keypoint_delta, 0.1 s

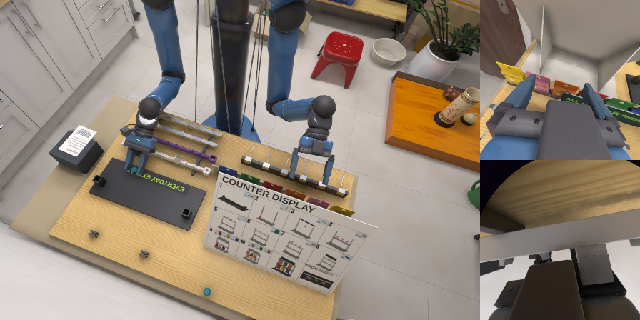R -331 869 428, -27 58 -77, 94 0 -34, 38. L 256 746 351, -16 50 -85, -98 0 19, 94. Base. Camera 1763, 5 88 48, 100 -5 0

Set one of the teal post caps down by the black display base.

R501485499493498503504498498 L500500500 B500500500
